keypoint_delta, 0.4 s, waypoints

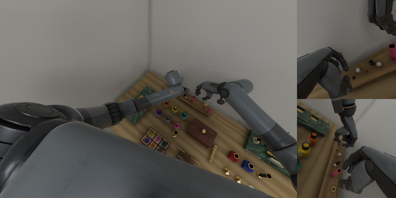R 324 600 369, 1 100 1, -56 -1 83, 26, tips 17 25 123, 25 68 125, 6 68 124, -13 40 67. L 191 650 461, 0 100 -1, -51 -1 -86, 2, tips 17 -33 108, 25 -60 109, 6 -44 75, -13 -40 67. Base. Head 20 60. Camera 728, 0 87 50, 100 0 0

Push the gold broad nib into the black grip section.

R514501490504500495497501501t500500500i500500500m500500501r500500500 L535521488503499496502499507t499500500i500500500m500500501r500500499 B500500500 E499499
